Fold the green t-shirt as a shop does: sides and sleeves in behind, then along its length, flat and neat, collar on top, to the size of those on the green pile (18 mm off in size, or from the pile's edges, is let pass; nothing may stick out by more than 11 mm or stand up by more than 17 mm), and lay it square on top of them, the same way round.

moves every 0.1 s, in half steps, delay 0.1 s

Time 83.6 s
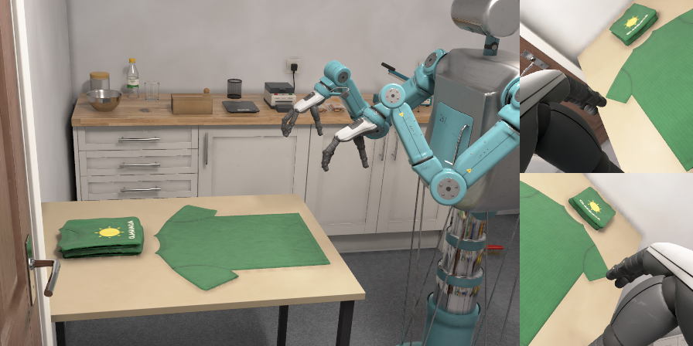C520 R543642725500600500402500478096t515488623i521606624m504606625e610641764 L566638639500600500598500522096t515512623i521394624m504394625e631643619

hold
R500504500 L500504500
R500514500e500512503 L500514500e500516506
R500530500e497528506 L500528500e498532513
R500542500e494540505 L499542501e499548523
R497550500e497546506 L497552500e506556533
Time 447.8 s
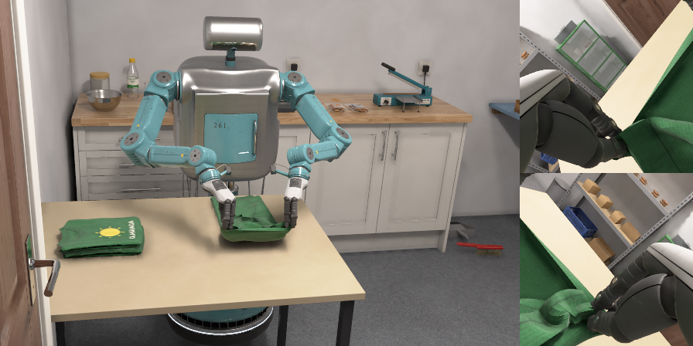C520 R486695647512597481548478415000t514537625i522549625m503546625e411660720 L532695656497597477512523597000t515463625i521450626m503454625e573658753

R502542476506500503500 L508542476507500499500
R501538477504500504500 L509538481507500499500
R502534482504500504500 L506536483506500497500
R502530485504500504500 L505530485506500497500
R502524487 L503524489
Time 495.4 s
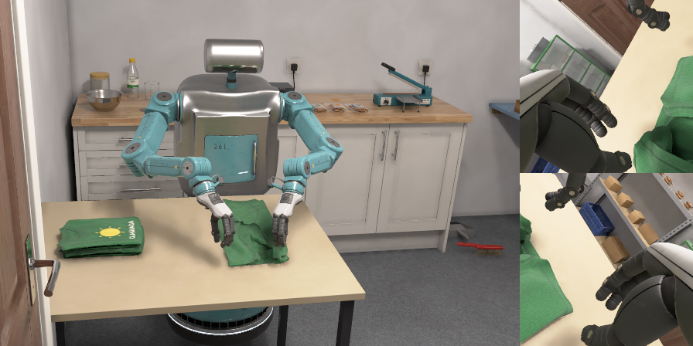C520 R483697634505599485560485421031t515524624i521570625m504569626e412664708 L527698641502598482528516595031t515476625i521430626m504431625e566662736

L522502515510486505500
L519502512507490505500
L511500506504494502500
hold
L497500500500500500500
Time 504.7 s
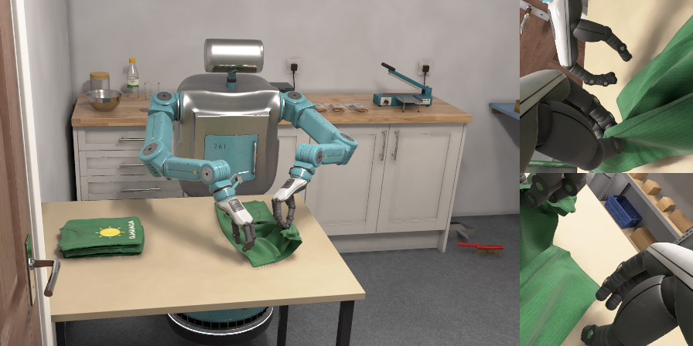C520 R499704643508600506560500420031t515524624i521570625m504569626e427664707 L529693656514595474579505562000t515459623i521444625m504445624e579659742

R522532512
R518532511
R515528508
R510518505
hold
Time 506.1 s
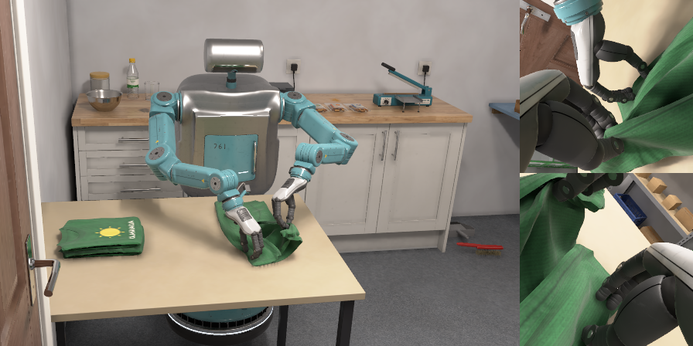C520 R504711645508600506560500420031t515524624i521569626m504569625e431667709 L529692656514595474579505562001t515460623i521444625m505444624e579659742

Rm500502501 Lt500499500
Lt500499500m500500501
Lt501500500i500501500
Ri500500499
hold
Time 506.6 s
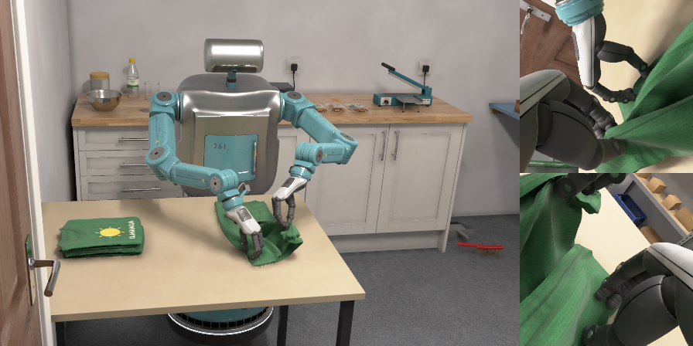C520 R504711645508600506560500420031t515524624i522569626m504569625e431667709 L529692656514595474579505562002t515461624i521444625m504444625e579658742

Lt500499500
Ri499500500
hold
hold
R496504498
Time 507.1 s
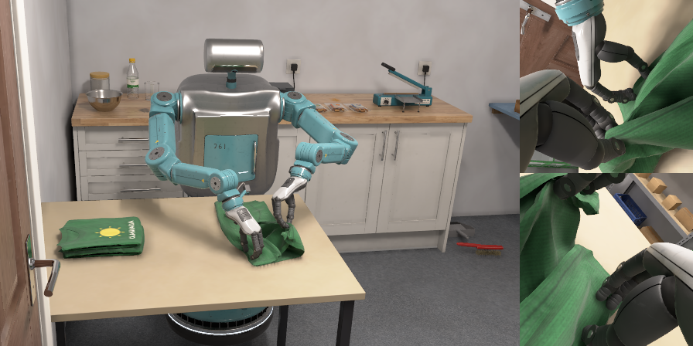C520 R504711645508600506560500420031t515524624i521569625m504569625e431667709 L529692656514595474579505562002t515461624i521444625m504444625e579658742

R492506497
R489506497500502500500
R487504498500506500500
R485504498501506501500
R485506498501506501500i501500500
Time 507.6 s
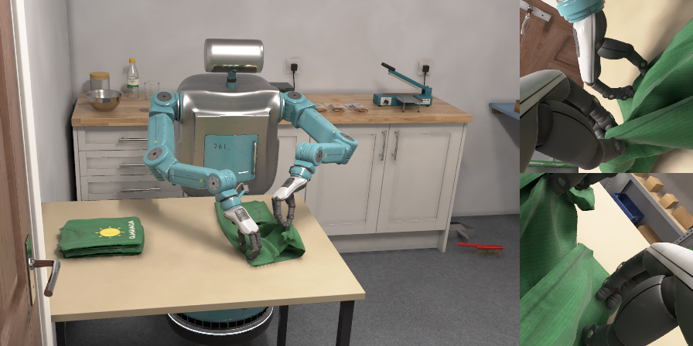C520 R502711645508600505558499419031t515524624i521569625m504570625e429668709 L529692656514595474579505562002t515461624i521444625m504444625e579658742

R485504498501508501500
R485504498501508501500
R485506498500508503500m500501500
R485506498500508503500
R485504498501508501500
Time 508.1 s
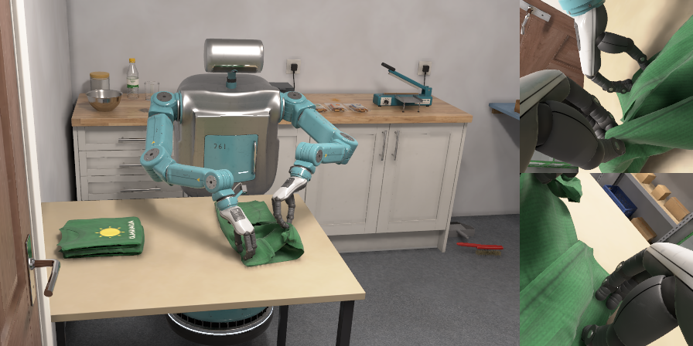C520 R499711644508600504553500415031t515524624i522569625m504570625e426669709 L529692656514595474579505562002t515461624i521444625m504444625e579658742

R486504499501508501500i499500501 Li500502500
R487504501499508501500m500500501
R489504500499506501500
R489506500501506501500
R492506500501506501500
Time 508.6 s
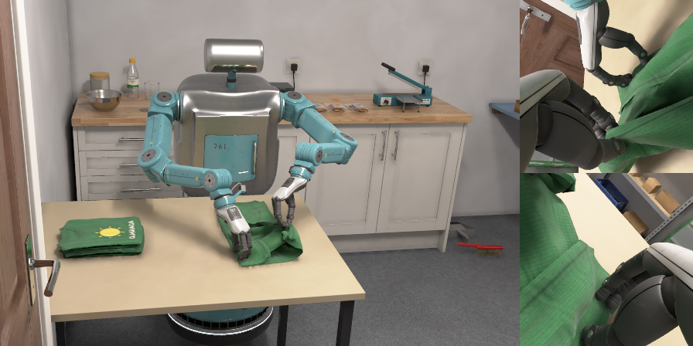C520 R496711644508600503548499412031t515524624i521570626m504570626e424670709 L529692656514595474579505562002t515461624i521444626m504444625e579658742

R493506501501506501500i500499499
hold
R494506500
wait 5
Ri500501500m499501500
hold
R496504498501502501500
R494504500501504501500
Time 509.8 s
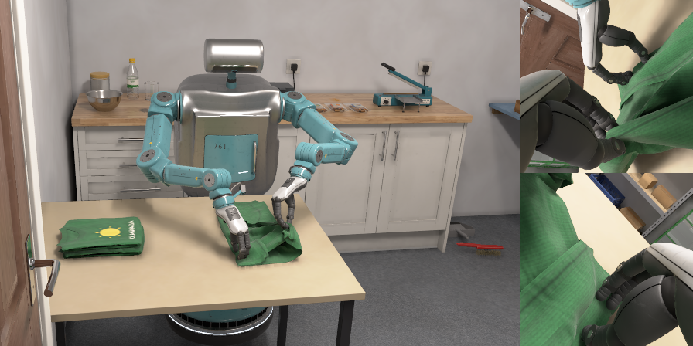C520 R496711645508600503546499411031t515524624i521569625m504569625e423670709 L529692656514595474579505562002t515461624i521444626m504444625e579658742

R492504500500504503500e492496497
R489504500500504503500 Le503492500
R487504498501506501500
R486504499501506501500
R486504499500506503500
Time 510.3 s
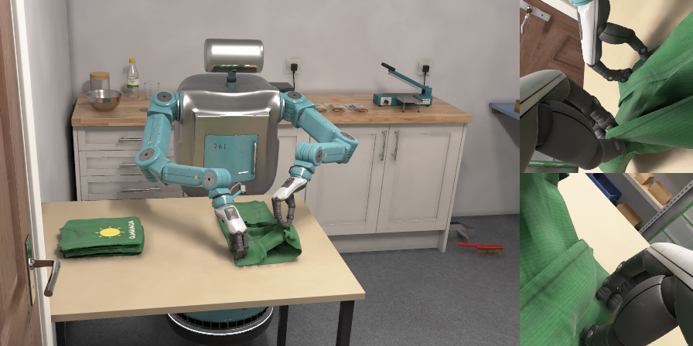C520 R494711645507600503542500409031t515524624i521570625m504570625e422669709 L529692656514595474579505562003t515461624i521444626m504444625e579657742

R485504498500508503500
R487504498i500499500
R487504498500506500500m501500500
R486504499500506500500i500499501
R486504499500506503500
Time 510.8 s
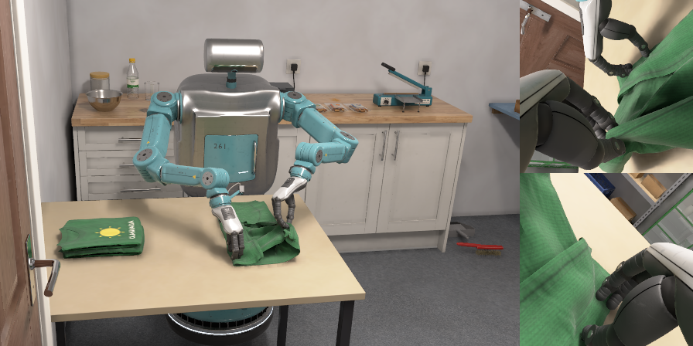C520 R491711644507600502538499407031t515524624i521569625m504570625e420670709 L529692656514595474579505562003t515461624i521444626m504444625e579658742

R489504500500506503500
R492504500
R493504498501504501500
hold
Rt500501500i500501499
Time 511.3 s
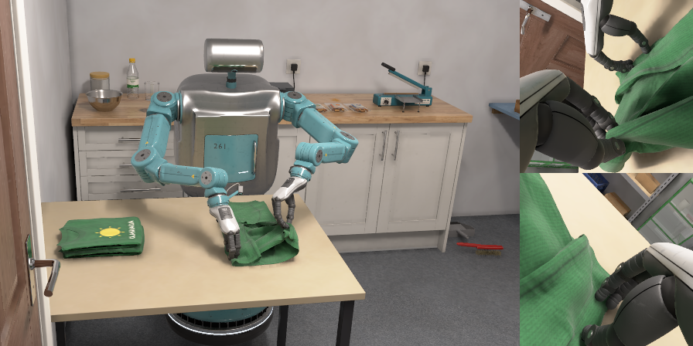C520 R489711644506600502534500406031t515524624i521569626m505570625e419670709 L529692656514595474579505562003t515461624i521444626m504444625e579657742

hold
hold
hold
Rm499499500
hold
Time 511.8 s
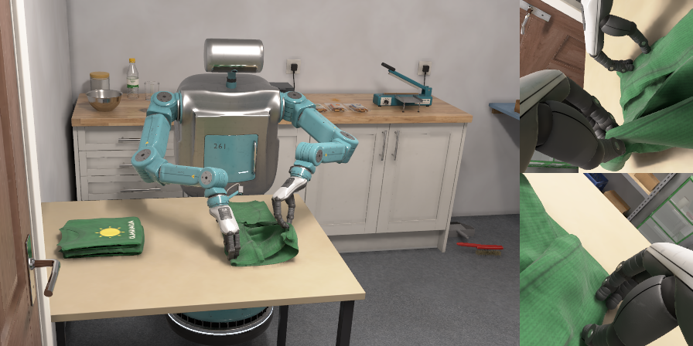C520 R489711644506600502534500406030t515525624i521569625m504569625e419670709 L529692656514595474579505562002t515461624i521445626m504444625e579657742

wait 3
Rt500499500
R499500501
R499486501m500501501
R499470499t500500501
R501460499499498499500
R501464499t500501500m500500499
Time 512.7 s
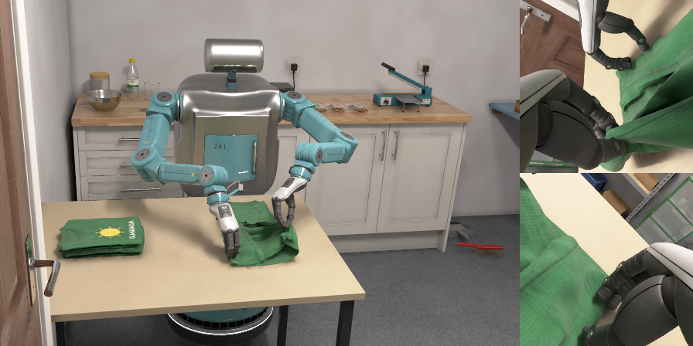C520 R489708644506600502534500406031t515524625i521570625m504570626e419668709 L529692656514595474579505562002t515461624i521445626m504444625e579657742

R503474497494494497500
R506482495487490495500t500500499
R513486491485488495500
R520488484483488494500
R528490477483486494500
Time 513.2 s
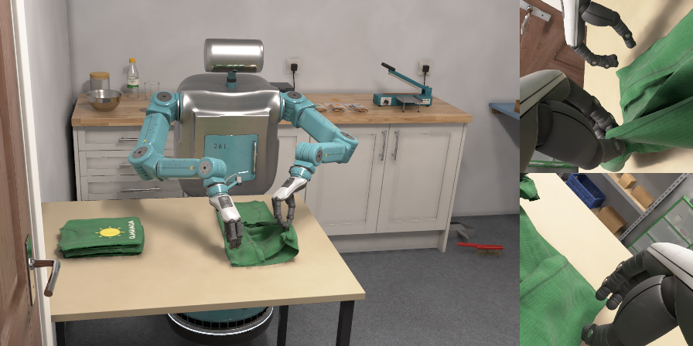C520 R491702642509599494540491409030t515525624i521570625m504570625e417668709 L529692656514595474579505562002t515461624i521445626m504444625e579657742

R532492473482486492500
R538494470482486492500
R539496469482486492500
R538498470482486492500
R536498475482486492500
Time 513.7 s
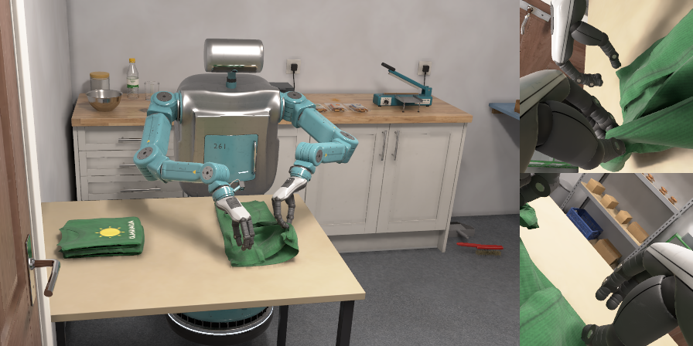C520 R500700634517597480550474418030t515524624i521570625m504570625e423668709 L529692656514595474579505562002t515461624i521445626m504444625e579657742

R536500477483486491500
R536500480485486490500
R533502483485488490500
R532502484485488490500
R533502486488488490500
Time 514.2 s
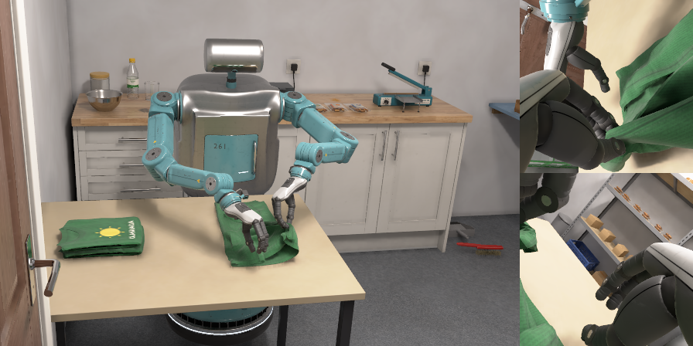C520 R510700629527591469557459429030t515524624i521570625m504570625e430668709 L529692656514595474579505562002t515461624i521445626m504444625e579657742

R532502484489490491500
R530502488490490493500
R527502491489492494500
R524502491489492494500
R520502492492494494500
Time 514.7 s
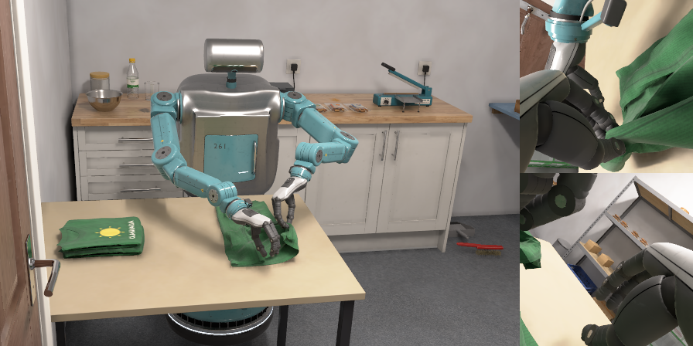C520 R518700625537586463560448439030t515524624i521570625m504570625e438666710 L529692656514595474579505562002t515461624i521445626m504444625e579657742

R510500493
hold
R501500499
hold
hold
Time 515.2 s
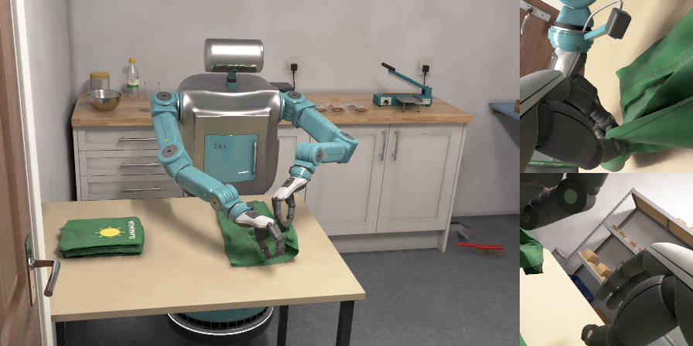C520 R520700624539584462560446441030t515524624i521570625m504570625e440665710 L529692656514595474579505562002t515461624i521445626m504444625e579657742

hold
hold
R497498503504500499500t500495500i500505500m500505500
R494496505509502498500
R491494508511502498500
R490494510514502498500
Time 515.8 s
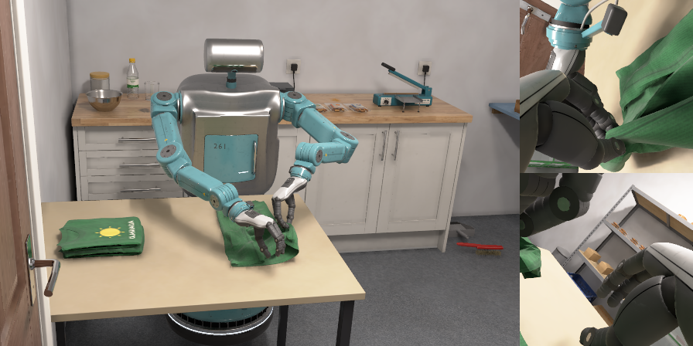C520 R519699625540585466559448438039t515520624i521574625m504574625e438665710 L529692656514595474579505562002t515461624i521445626m504444625e579657742

R491494511516502496500
R494494511517502495500e482494492
R492496512520502495500e485492492
R492496512520502495500
R494496514521504494500
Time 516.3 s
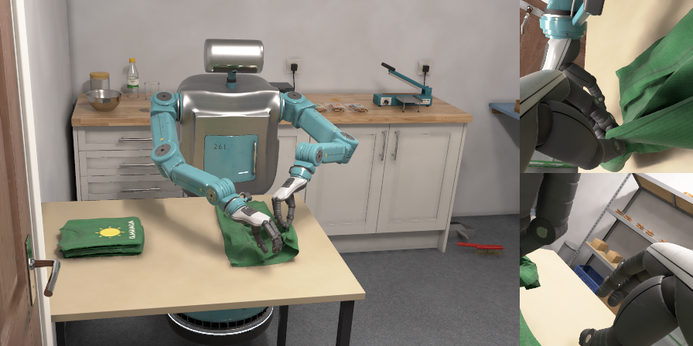C520 R517698629543588479555456429040t515520624i521574625m504575625e434664708 L529692656514595474579505562002t515461624i521445626m504444625e579658742

R492498515523504495500
R492498515523502495500
R495498515523502495500
R495498515524504494500
R494500517524506494500
